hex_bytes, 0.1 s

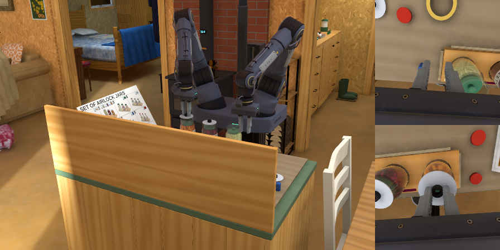R -25 612 1800, 0 100 0, -85 0 52, 18. L 229 622 1584, 0 100 0, -86 0 52, 25. Base. Camera 783, -1 35 94, 100 3 0

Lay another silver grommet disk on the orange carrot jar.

7E47FE820800800800FF1800800800800800800C59800800800
